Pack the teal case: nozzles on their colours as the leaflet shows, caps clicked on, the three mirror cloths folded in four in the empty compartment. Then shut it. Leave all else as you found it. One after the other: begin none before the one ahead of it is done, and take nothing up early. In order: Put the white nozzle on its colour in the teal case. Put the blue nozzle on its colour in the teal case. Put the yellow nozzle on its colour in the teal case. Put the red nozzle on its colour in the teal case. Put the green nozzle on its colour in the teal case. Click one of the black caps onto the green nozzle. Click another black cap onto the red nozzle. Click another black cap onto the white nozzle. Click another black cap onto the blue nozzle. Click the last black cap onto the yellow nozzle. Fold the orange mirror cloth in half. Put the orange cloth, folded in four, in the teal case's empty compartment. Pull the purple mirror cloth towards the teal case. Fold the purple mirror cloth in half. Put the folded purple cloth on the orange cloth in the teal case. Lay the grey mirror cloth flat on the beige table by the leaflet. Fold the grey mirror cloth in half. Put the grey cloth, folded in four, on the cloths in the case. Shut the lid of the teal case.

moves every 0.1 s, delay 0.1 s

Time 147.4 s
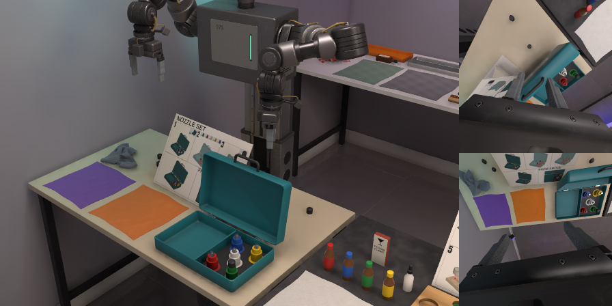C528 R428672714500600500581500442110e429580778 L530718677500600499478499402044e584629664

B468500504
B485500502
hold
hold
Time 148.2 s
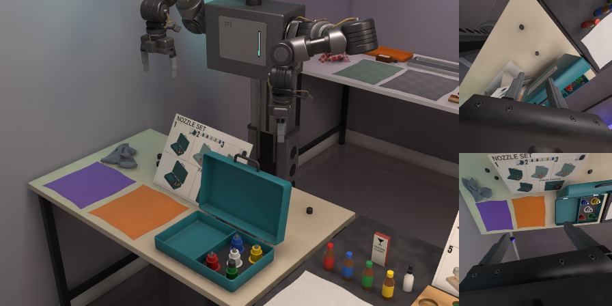C528 R435672722500600500582500443110e437580788 L538718685500600500479500402044e594629676

hold
hold
hold
hold
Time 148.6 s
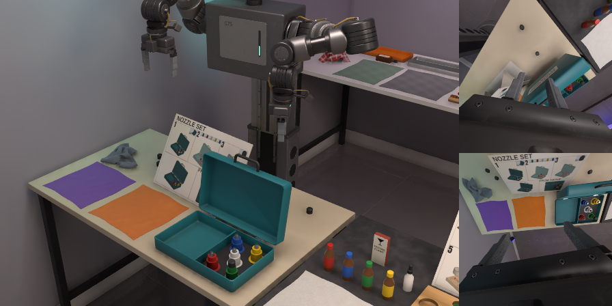C528 R435672722500600500582500443110e437580788 L538718685500600499479500402044e594629676

L501509502
L501519502
L500530501
L499536499
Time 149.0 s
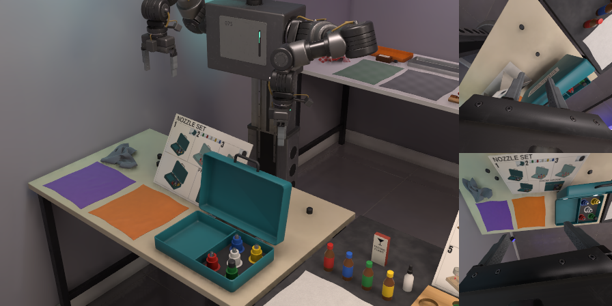C528 R435672722500600500582500443110e437580788 L538726686500600499479499402044e592634675

L499541499
L500544500e492527493
L500545501e491527494
L500545502e491530495
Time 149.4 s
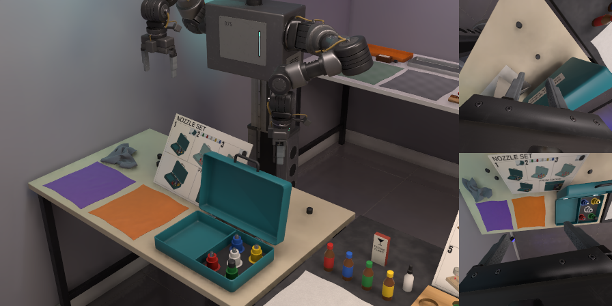C528 R435672722500600500582500443110e437580788 L537744685500600500479500402044e588645672

L500545501e492530496
L500545500
L498544498e495534499
L497545497e497539501
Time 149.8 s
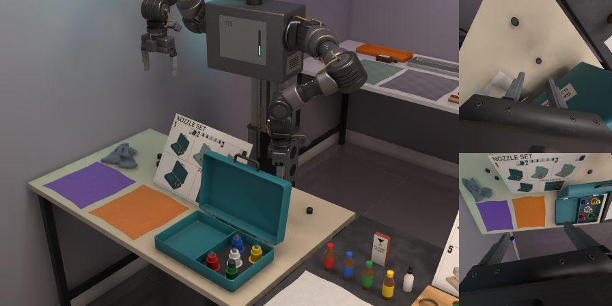C528 R435672722500600500582500443110e437580788 L537761686500600500479500402044e585655671

L496544496500500501500
L496543495
L495538495
L495533495
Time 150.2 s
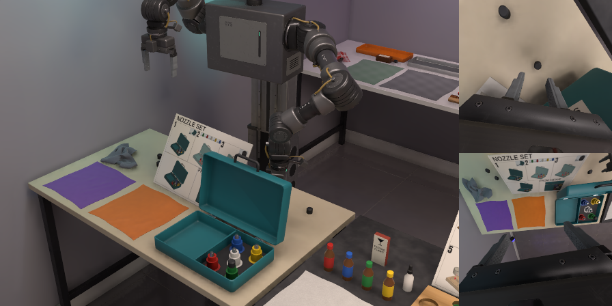C528 R435672722500600500582500443110e437580788 L536780684500600500479500402044e582670671

L496524496
L498516498
L499508499
hold
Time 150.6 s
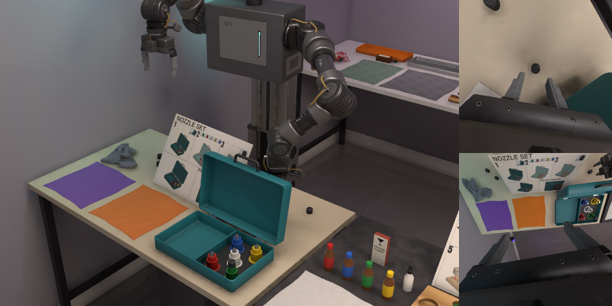C528 R435672722500600500582500443110e437580788 L534790682500600500479500402044e579678672

L500500500500500500500
hold
L500500500500500500492
L500504500
L500510500
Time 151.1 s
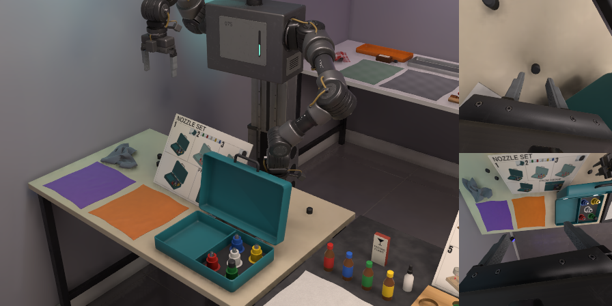C528 R435672722500600500582500443110e437580788 L534790682500600500479500402044e579679673

L500517500e493509502
L500522500
L500523500
L500523501
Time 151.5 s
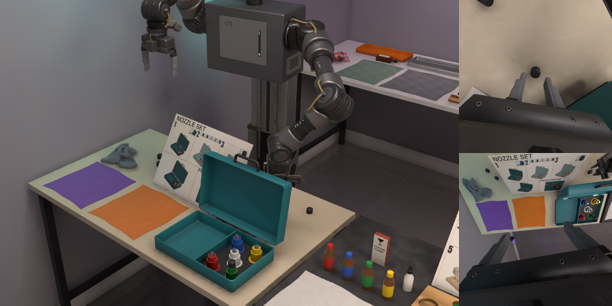C528 R435672722500600500582500443110e437580788 L534798682500600500479500402036e576685674

L500517500
L500510500
L500505500
hold
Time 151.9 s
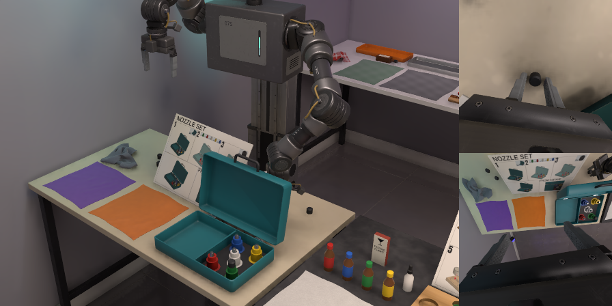C528 R435672722500600500582500443110e437580788 L534805682500600500479500402036e575688675

hold
hold
L500499500500500500464
hold
hold
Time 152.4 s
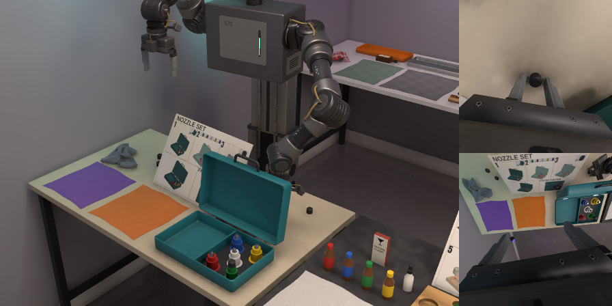C528 R435672722500600500582500443110e437580788 L534805682500600500479500402033e575688675

hold
hold
hold
L500490500
L501479501
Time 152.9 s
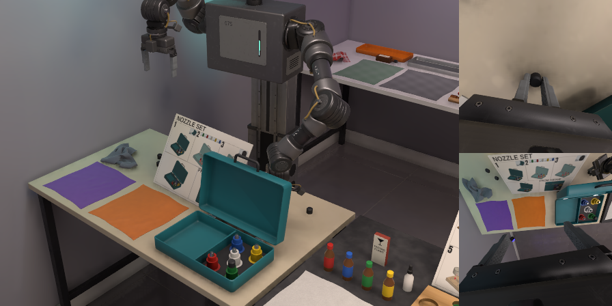C528 R435672722500600500582500443110e437580788 L534805682500600500479500402023e575688675

L501468502e508477493
L503462504
L504457505
L504454505
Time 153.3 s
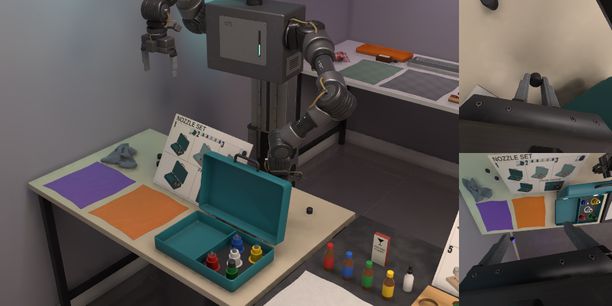C528 R435672722500600500582500443110e437580788 L535790683499600500479500402023e579680673

L504453505
L504453506e510468497
L504453505e508467498
L503452504
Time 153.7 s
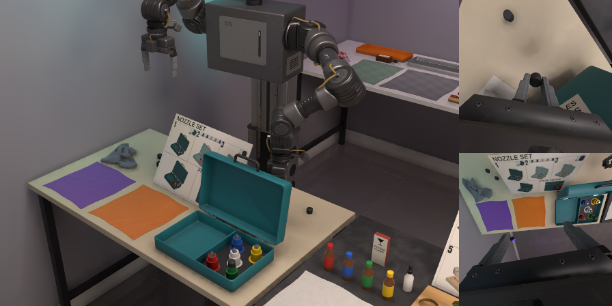C528 R435672722500600500582500443110e437580788 L537767685499600500479499402023e586663671

L502452502
L500451501
L500451500
L499452499e505466503
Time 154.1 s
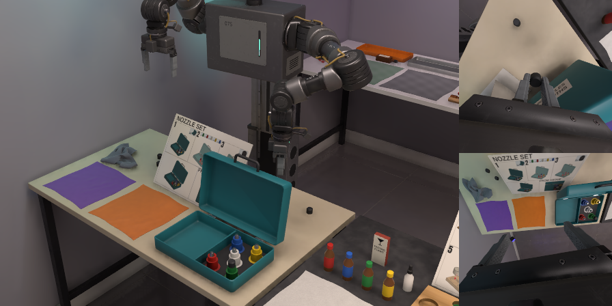C528 R435672722500600500582500443110e437580788 L538749686499600500479499402023e590654671

L494454495
L488457490
L479465482e484472502
L472474474e474472501
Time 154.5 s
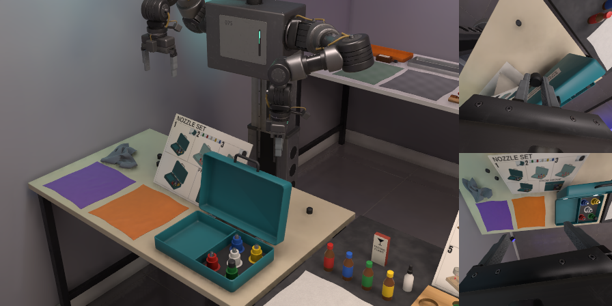C528 R435672722500600500582500443110e437580788 L534730683499600500479500402023e590641673

L467481469e470479499
L466485468500499500500
L466487469
L467487469
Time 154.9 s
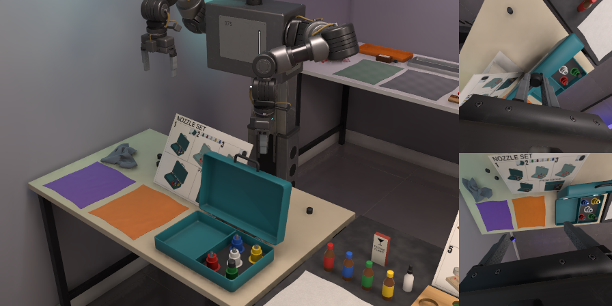C528 R435672722500600500582500443110e437580788 L520722670500600501480501402023e579631673

L471488473
L475490477
L481493483
L487495488
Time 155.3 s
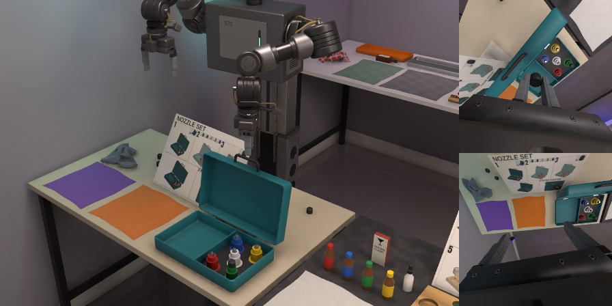C528 R435672722500600500582500443110e437580788 L508717659500600501480501402023e565630673

L493497494
hold
hold
hold
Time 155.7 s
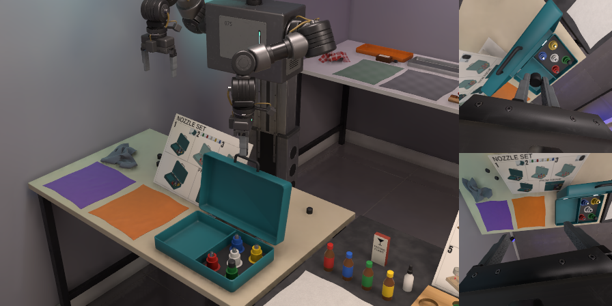C528 R435672722500600500582500443110e437580788 L505717657500600500480500402023e561629674

B501500500
B508500500
B522500499
B536500498
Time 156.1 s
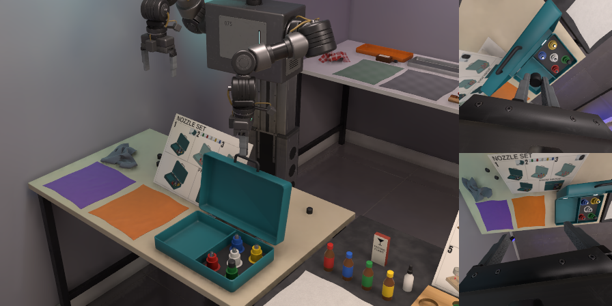C528 R435671721500600500582500443110e436580787 L504716656500600500480500402023e561629672

B545500497
B549500496
B547500496
B539500497
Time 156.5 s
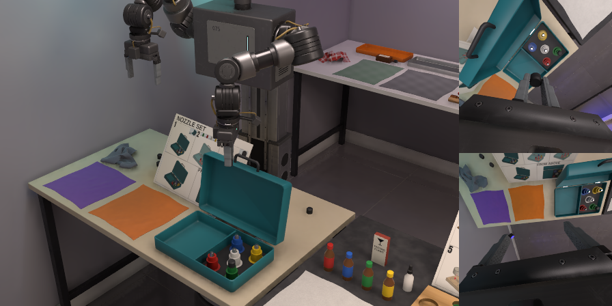C528 R421672703500600500582500442110e426580773 L490717639500600501479501402023e549629657

B525500498
B510500499
hold
hold
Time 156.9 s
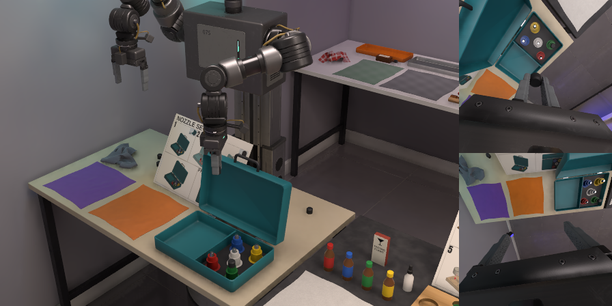C528 R415673696500600501581500442110e419579764 L484717631500600501478501402023e542629647

L503497504
hold
hold
hold
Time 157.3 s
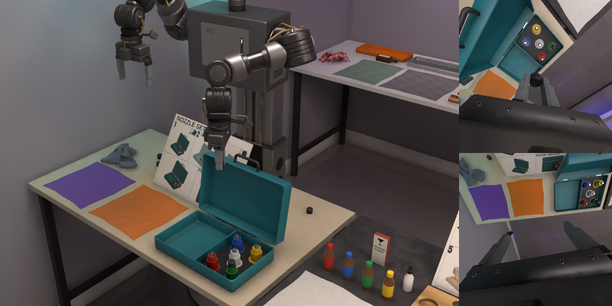C528 R416672698500600500581500442110e419580764 L485716632500600500478500402023e542629648

hold
hold
hold
L500500501
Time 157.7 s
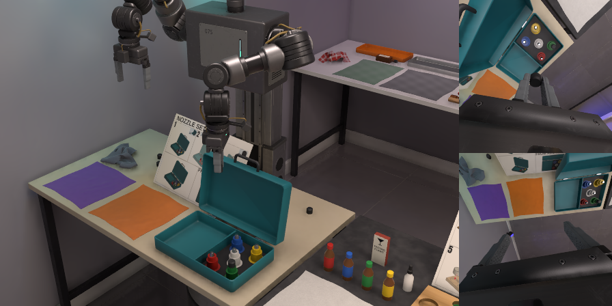C528 R416672698500600500581500442110e419580764 L485716632500600500478500402023e541629648

L497510496
L494519492
L492527490
L491532490
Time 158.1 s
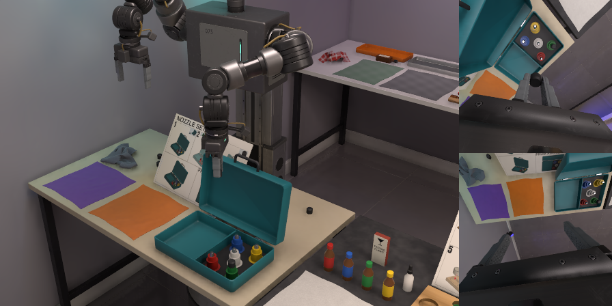C528 R416672697500600500581500442110e419580764 L483722630500600500478500402023e540632647

L491537490
L490539489
L491542489
L492543491e485527500
